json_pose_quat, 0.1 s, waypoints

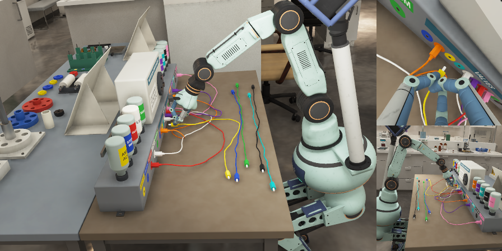R 545 -52 67, 51 -10 -86, 2 -99 12, 6, tips 0 -6 145, -11 -6 127, -6 12 148. Base. Camera 560 1313 767, -4 -88 -47, -99 9 -9
{"arm": {"position": [0.545, -0.052, 0.067], "rotation": [0.056, 0.963, 0.024, 0.261], "gripper": 0.006, "thumb": [0.000, -0.006, 0.145], "index": [-0.011, -0.006, 0.127], "middle": [-0.006, 0.012, 0.148]}, "base": [0.000, 0.000, 0.000]}

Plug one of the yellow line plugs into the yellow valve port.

{"arm": {"position": [0.558, -0.052, 0.061], "rotation": [0.055, 0.963, 0.025, 0.262], "gripper": 0.000, "thumb": [0.000, 0.006, 0.138], "index": [-0.010, -0.006, 0.128], "middle": [0.003, -0.002, 0.141]}}
